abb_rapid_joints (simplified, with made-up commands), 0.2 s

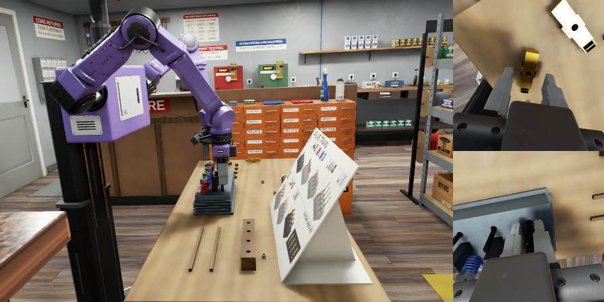R joints 129 8 24 103 -29 -43 51, 481 -134 122, 0 0 -100, 8 -100 0, 18. L joints 140 35 -13 128 96 20 -80, 334 366 57, 0 0 -100, 86 -51 0, 42. Torso joints 827. Base. Camera 663 -1134 474, -16 96 -25, 99 15 -5
T_ROB_R: MoveAbsJ [129.3,7.7,23.8,103.3,-29.4,-42.9,50.8], v10, fine, tool0;
T_ROB_R: g_MoveTo 17.6;
T_ROB_L: MoveAbsJ [140.3,34.7,-13.1,128.0,95.8,19.6,-80.4], v10, fine, tool0;
T_ROB_L: g_MoveTo 42.2;
Set_torso [827.5];
Set_base [0.0,0.0,0.0];

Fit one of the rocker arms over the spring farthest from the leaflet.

T_ROB_R: MoveAbsJ [129.8,8.0,24.0,103.4,-29.1,-43.4,50.8], v10, fine, tool0;
T_ROB_L: MoveAbsJ [133.9,32.3,-11.9,125.6,91.8,14.6,-72.2], v150, fine, tool0;
